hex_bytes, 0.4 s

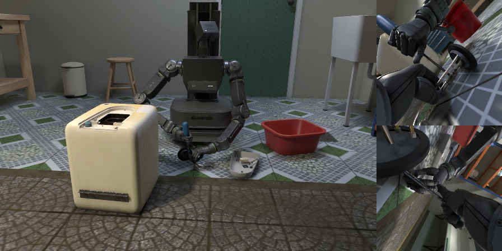R -1 644 1568, 6 32 -95, 100 -3 5, 0, tips 51 82 67, 19 38 46, 4 24 54, -10 23 52, -24 35 62. L 37 750 1598, -49 85 -18, 84 52 17, 0, tips 14 -32 103, 18 -47 105, 4 -42 104, -10 -40 102, -23 -45 91. Base. Camera 779, 0 31 95, 100 0 0

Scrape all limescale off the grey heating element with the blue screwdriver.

7F77F98098017F180BFFF7D780780A800800800800800800800800800800800800800800800800800800FFF800800800800800800800800800800800800800800800800800800
